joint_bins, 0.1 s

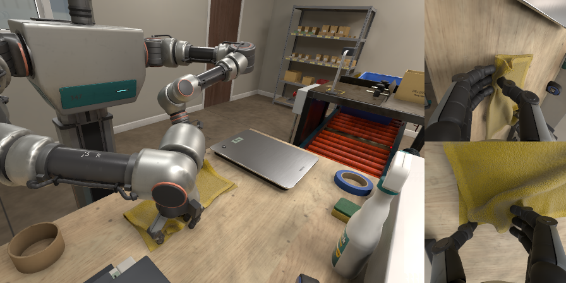R joints 78 16 -80 56 -95 94 127, 630 -88 23, -16 6 -99, -3 100 6, 63, tips 0 -42 144, 23 35 147, 0 39 146, -23 34 147. L joints 95 31 -106 123 -126 81 102, 490 121 36, 53 3 -85, 85 5 53, 7, tips 0 12 145, 23 -9 146, 0 -13 148, -23 -10 146. Torso joints 711. Camera 912 -320 445, -56 68 -46, 74 67 8

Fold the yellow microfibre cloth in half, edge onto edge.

128 129 128 129 128 128 128 114 128 136 128 128 125 127 128 125 128 128 126 127 128 128 128 128 128 128 128 0 128 128 128 128 128 128 128 128 128 128 128 128 128
